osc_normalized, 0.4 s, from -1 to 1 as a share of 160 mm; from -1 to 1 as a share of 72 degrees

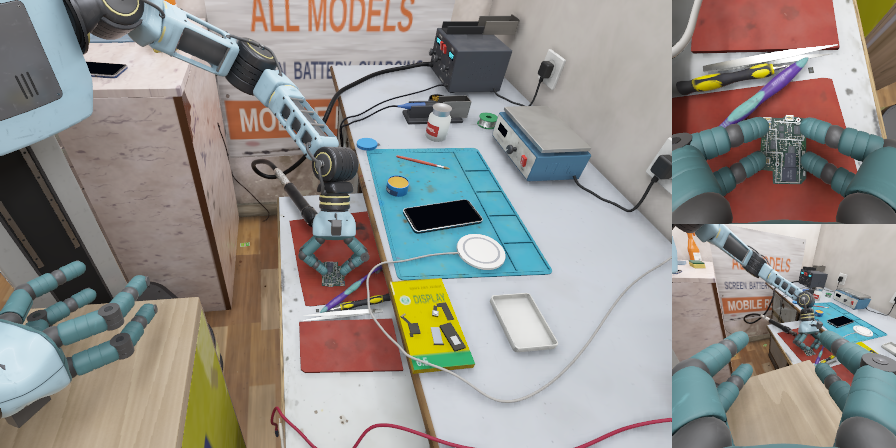R 494 -57 285, -30 93 -21, 93 33 13, 66, tips 19 -41 131, 19 42 131, -19 41 131, -19 -41 131. L 527 296 11, 35 -43 -83, -77 -64 0, 23, tips 19 20 109, 19 -20 109, -19 -24 111, -19 23 111. Camera 835 -124 637, -43 59 -68, 78 62 4

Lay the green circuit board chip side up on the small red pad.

[-0.003, 0.001, 0.001, 0.000, 0.000, 0.000, -0.19, 0.000, 0.000, 0.000, 0.000, 0.000, 0.000, 0.000, 0.000, 0.000, 0.000, 0.000, 0.000, -0.009, -0.010, 0.183, 0.000, 0.000, 0.000, 0.58, 0.000, 0.000, 0.000, 0.000, 0.000, 0.000, 0.000, 0.012, -0.012, 0.000, -0.016, -0.011]
